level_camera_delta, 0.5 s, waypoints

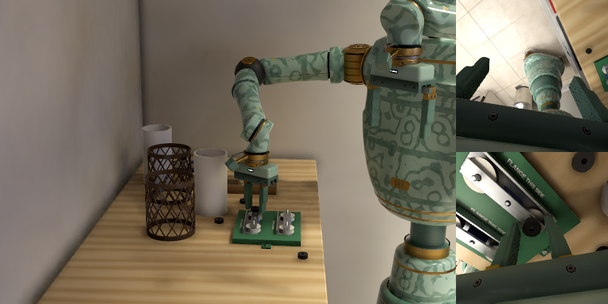R 73 644 1709, 0 100 0, -79 -1 61, 34. L 325 313 1267, 0 100 0, -64 0 77, 110. Base. Camera 1593, 0 28 96, 100 0 0

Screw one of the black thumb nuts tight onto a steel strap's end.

R500501500500588500483 L500500500 B500500500
